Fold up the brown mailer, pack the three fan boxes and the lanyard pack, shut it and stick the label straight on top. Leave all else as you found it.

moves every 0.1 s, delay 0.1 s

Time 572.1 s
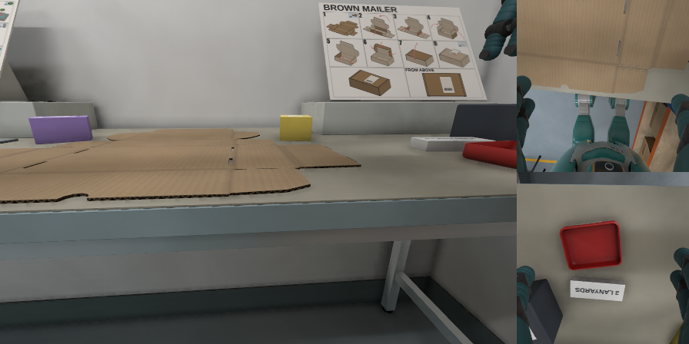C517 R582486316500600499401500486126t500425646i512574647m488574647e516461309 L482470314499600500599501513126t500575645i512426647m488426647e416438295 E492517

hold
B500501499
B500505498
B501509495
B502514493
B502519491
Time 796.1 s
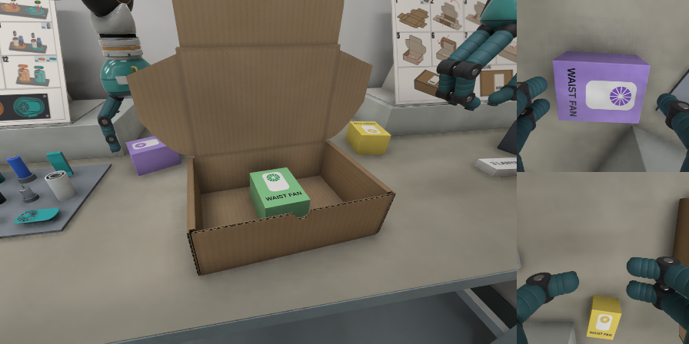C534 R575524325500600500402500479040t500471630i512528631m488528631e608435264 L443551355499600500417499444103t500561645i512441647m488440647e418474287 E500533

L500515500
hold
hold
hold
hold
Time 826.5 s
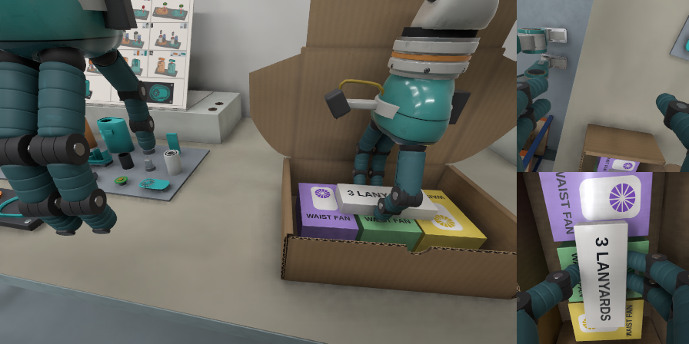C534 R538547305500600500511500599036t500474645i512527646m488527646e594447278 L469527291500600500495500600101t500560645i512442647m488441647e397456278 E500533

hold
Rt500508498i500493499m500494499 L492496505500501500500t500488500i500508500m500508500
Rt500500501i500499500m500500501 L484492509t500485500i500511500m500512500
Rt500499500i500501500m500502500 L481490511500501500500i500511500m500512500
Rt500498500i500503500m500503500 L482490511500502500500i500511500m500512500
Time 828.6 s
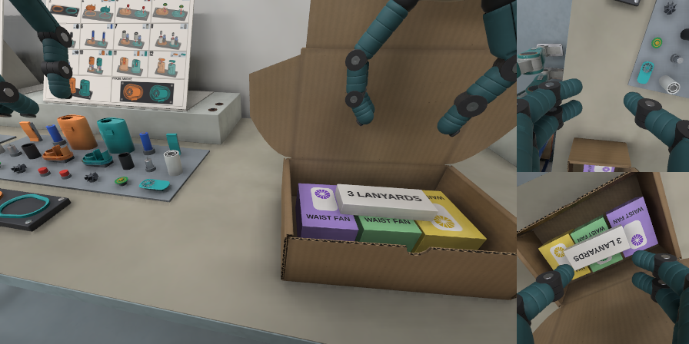C534 R536519302500600500412500547054t500464645i512535646m488536646e600436271 L445515306500600500502500600038t500528645i512473646m488473647e383450265 E500533

R499493498499476500500
R500497500500491500500
R500501500
hold
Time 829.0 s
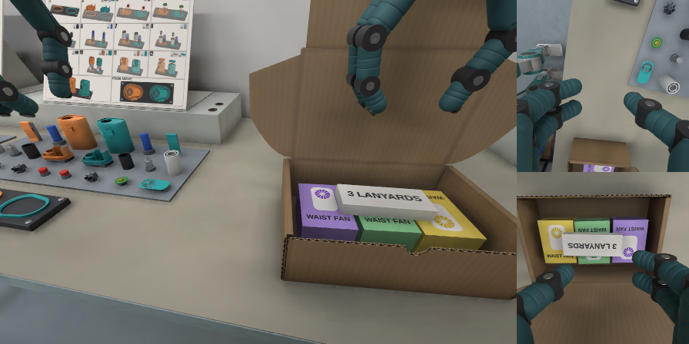C534 R535514301500600500400500505054t500464645i512535646m488536646e600435270 L445515306500600500502500600039t500529645i512473646m488472647e383450265 E500533

hold
hold
hold
L501500501
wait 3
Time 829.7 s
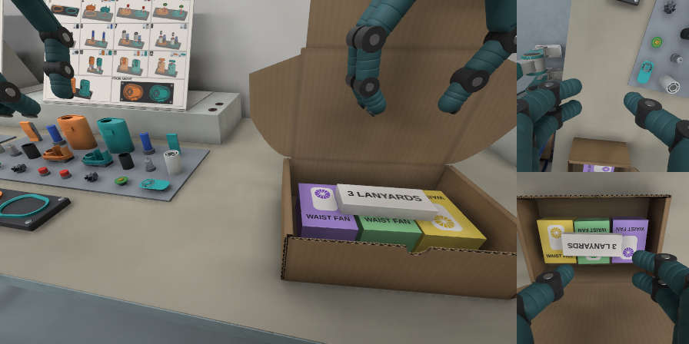C534 R535514301500600500400500504054t500464645i512535646m488536646e600435270 L446515306500600500502500600039t500529645i512473646m488472647e383450266 E500533

B499499499
B497494498
B494488496
L502499499 B492482495
B489476493
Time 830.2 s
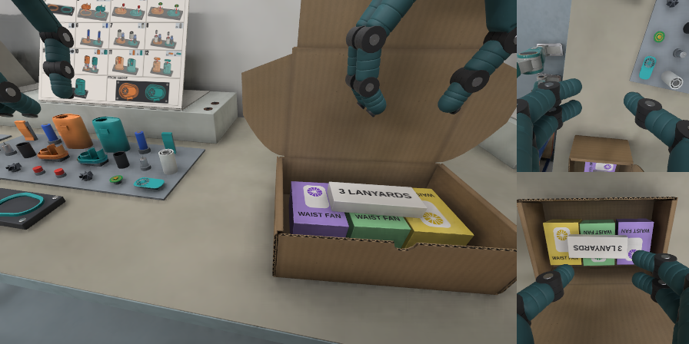C534 R535514301500600500400500505054t500464645i512535646m488536646e599435271 L446515306501600500502500600039t500529645i512473646m488472647e383450266 E500533

B486472491
B484469490
B484467490
B483465490
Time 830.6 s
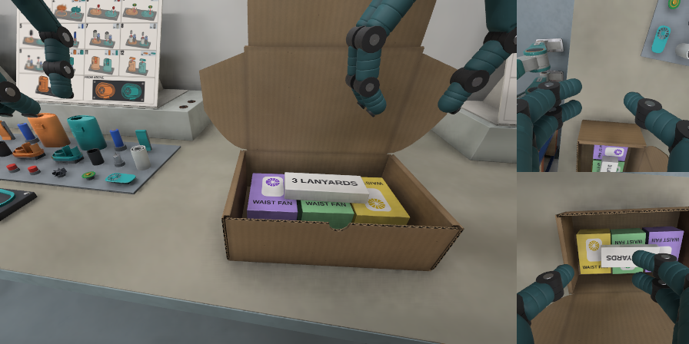C534 R535514301500600500400500505054t500464645i512535646m488536646e600435270 L446515306500600500502500600039t500529645i512473646m488472647e383450265 E500533

B483465489
B483466489
B485468490
B486472492
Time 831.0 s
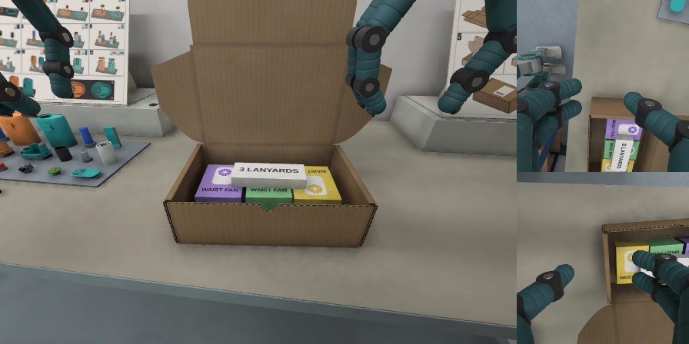C533 R535514301500600500400500505054t500464645i512535646m488536646e598435271 L446515306500600500502500600039t500529645i512473646m488472647e381450266 E500533

B489477493
B491482494
B494487496
B497493498
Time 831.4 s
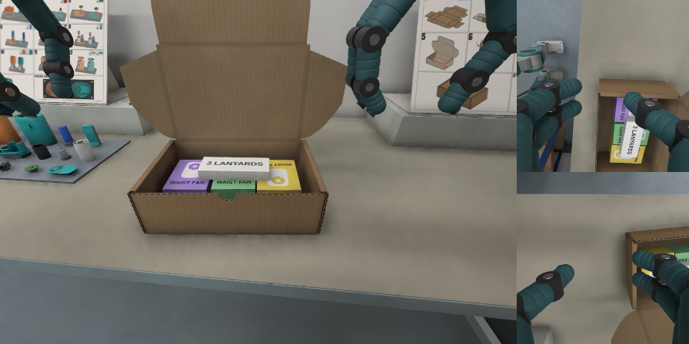C533 R535514301499600500400499505054t500464645i512535646m488536646e599435271 L446515306500600500502500600039t500529645i512473646m488472647e382450266 E500533

hold
hold
hold
hold
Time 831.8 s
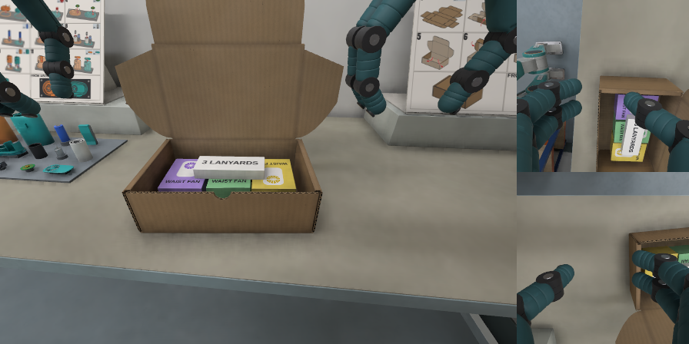C534 R535514301500600500400500505054t500464645i512535646m488536646e600435270 L446515306500600500502500600039t500529645i512473646m488472647e383450265 E500533

hold
R499497509500483500500t500505500i500496500m500495500 L501489524
R496493518500465500500 L501479548500499500500
R496492522500458500500t500505500i500496500 L502477555
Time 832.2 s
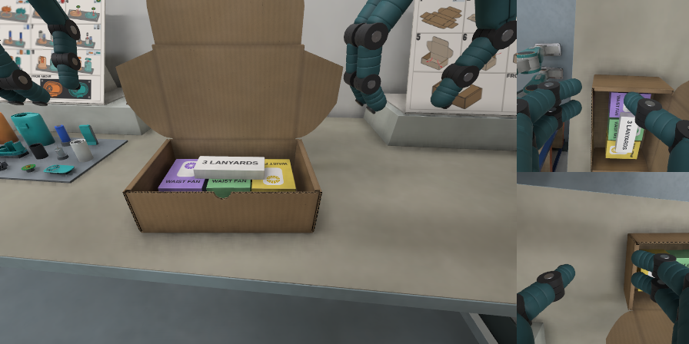C533 R535513304500600500401500488050t500466645i512533646m488534646e600435271 L446512313500600500502500600039t500529645i512472646m488472647e385450267 E500533

R497493521500457500500t500504500i500496500m500496500e492504507 L504481551
R497492520500457500500i500498500m500498500e491503507 L506485546
R496491520501457500500t500507499i500495500m500495500e490504507 L506489542
R496492521501458500500t500502500i500499500m500499500e490505507 L506496539
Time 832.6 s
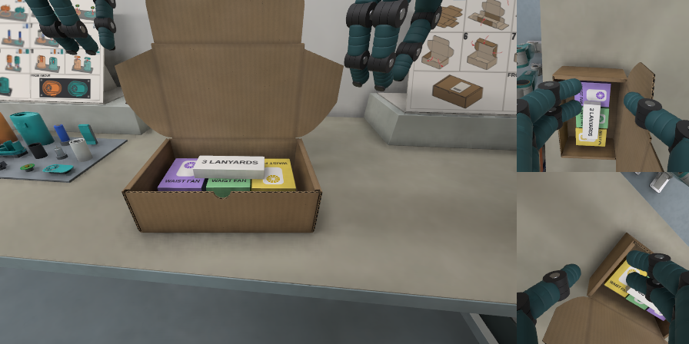C534 R534510311500600499422499437042t500470645i512530646m488530646e597438274 L448505332501600499501501600039t500529645i512472646m488472647e398450277 E500533

R496492522501458500500t500506498i500495499m500495499e489506508 L506503535
R495493525500458500500t500497500i500500501m500500501e486507510 L504517522
R494490531501461499500 L502524509
R493489538501474499500t500496501i500502501 L499518502
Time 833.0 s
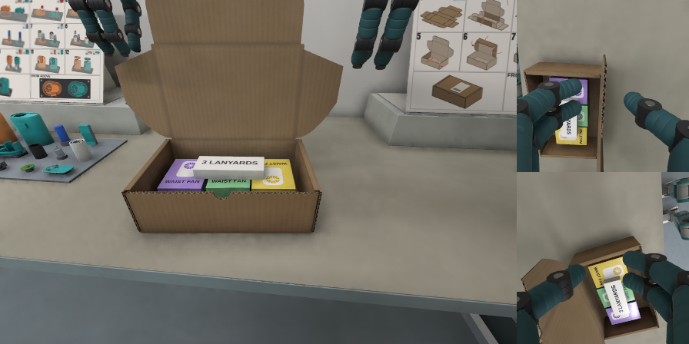C534 R532506323500600499481499402036t500474644i512527646m488527646e591440277 L450508346500600499501501600039t500529645i512472646m488472647e410452283 E500533

R492490542501487500500 L500507500
R492494543
R493501539
R496515525e477510508
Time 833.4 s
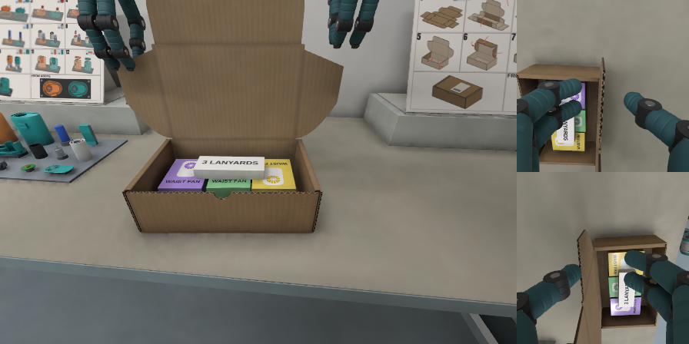C534 R529503341500600500499500400040t500471645i512528647m488528647e579444283 L450511346500600500501500600039t500529645i512472646m488472647e409455284 E500533

R498525510
R500519502501500500500
hold
hold
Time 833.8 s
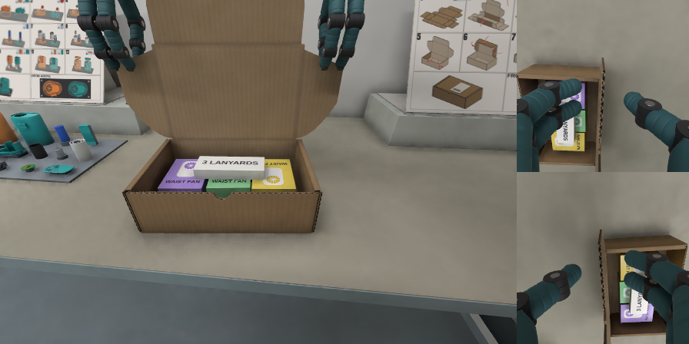C534 R528511345500600500499500400040t500471645i512528647m488528647e573449286 L450511346500600500501500600039t500529645i512472646m488472647e409455284 E500533

R500500500
L499500500
hold
hold
L499500500
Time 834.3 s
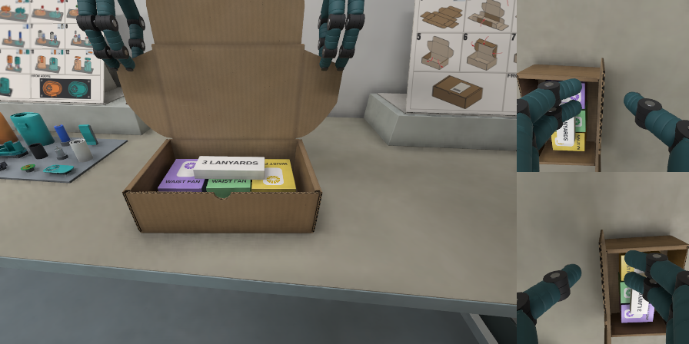C534 R528511345500600500499500400040t500471645i512528647m488528647e573449286 L450511346500600500501500600039t500529645i512472646m488472647e409455284 E500533

hold
hold
hold
R500506500t500504500i500494499m500494499 L500506500t500495500i500504500m500505500
R500512500 L500512500
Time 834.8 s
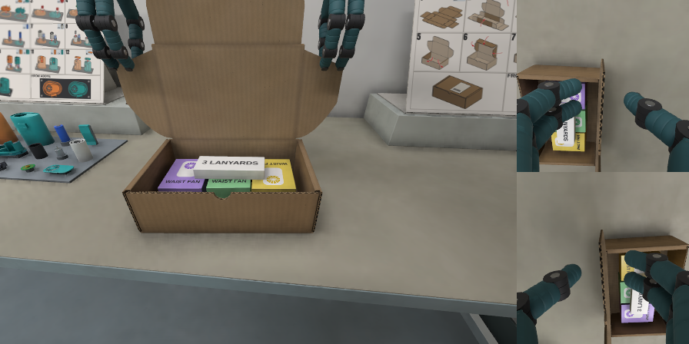C534 R528511345500600500499500400040t500471645i512528647m488528647e573449286 L450511346500600500501500600039t500529645i512472646m488472647e409455284 E500533

R500515500t500504501m500494500 L500515500i500504500m500505500
R500513500t500504500i500496500m500495500 L500513501t500495500i500504500m500505500
R500511500t500505500i500496500m500495500 L501511500i500504500m500505500
R500508500t500506500i500496501m500495500 L501507500t500495500i500504500m500505500e501500501
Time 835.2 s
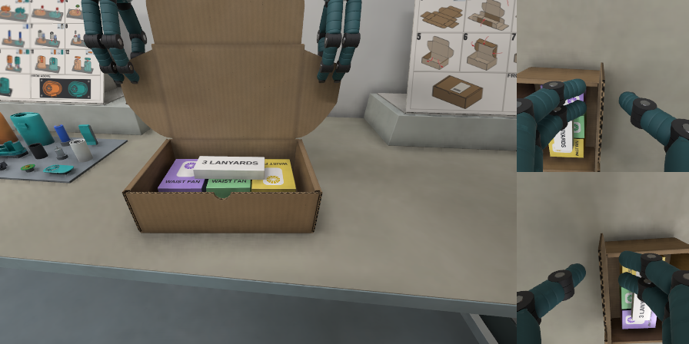C534 R528516345500600500499500400029t500475646i512522646m488522647e574452286 L450517346500600500501500600029t500523645i512477646m488478647e409457284 E500533

Rt500505500i500496500m500495500 L500504500t500495500i500504500m500505500
Rt500505500i500495500m500495500 Lt500496500i500504500m500505500
Rt500505500i500495500m500495500 Lt500496500i500504500m500505500
R500500500t500505500i500495500m500495500 Lt500496500i500504500m500505500
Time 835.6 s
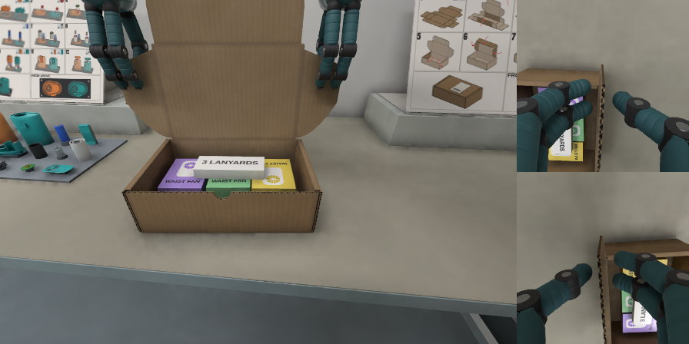C534 R528518345500600500499500400018t500482646i512518647m488516647e574453287 L450519346500600500501500600018t500517645i512481646m488483647e409457284 E500533

Rt500505500i500495500m500495500 Lt500496500i500504500m500505500
Rt500505500i500495500m500495500 Lt500496500i500504500m500505500
Rt500505500i500495500m500495500 Lt500496500i500504500m500505500
Rt500505500i500495500m500495500 Lt500496500i500504500m500506499
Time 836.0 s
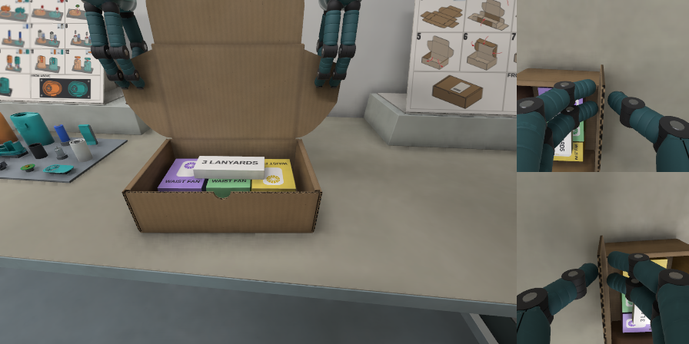C534 R528518345500600500499500400008t500487646i512513647m488511647e574453287 L450519346500600500501500600009t500513645i512485646m488488647e409457284 E500533

Rt500505500i500495500m500495500 Lt500496500i500504500m500501499
Rt500500499i500495500m500499500 Lt500496500i500504500
R500500499500502500500t500505497i500497498m500495497 L500500499500498500500t500501500i500504500
R499501495500513500500t500510495i500494497m500492496 L501500495500487500500i500504500
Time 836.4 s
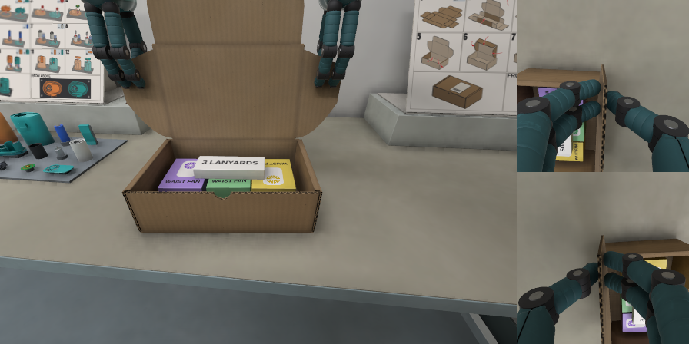C533 R528518345500600500499500400000t500490646i512508647m488508648e574453287 L450519346500600500501500600001t500509646i512490646m488491647e409457284 E500533

R499500490501525500500t500515493i500493496m500490495e508492497 L502500490501475500500t500496498i500501499m500503499
R497500488502530500500t500514494e509490496 L503500488502469500500t500490496i500504498m500506498
R496500488502531501500t500513494m500488495e507492497 L504500488502469499500t500486494i500507496m500510496
R495499489501532501500t500512494e505493497 L505499489501468499500t500487494m500511496
